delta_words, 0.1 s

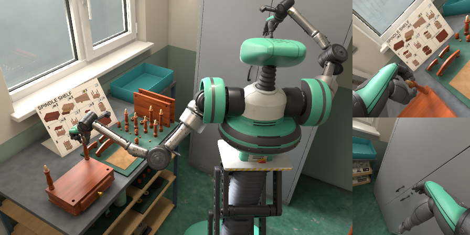R 510 541 1569, 0 100 0, -4 0 100, 96, tips 15 -12 123, 21 106 124, 4 106 125, -13 107 122, -28 104 102. L -403 909 1093, -1 100 3, 70 3 -71, 17, tips 16 -35 122, 23 -68 125, 4 -65 123, -10 -40 66, -22 -39 60. Base. Camera 1112, 2 57 82, 100 -3 0

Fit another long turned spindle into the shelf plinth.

R right 0 L down 5 near 1 tipaway 0 close 15t501493498i499505499m501502499r500500500l500500499 B500500500
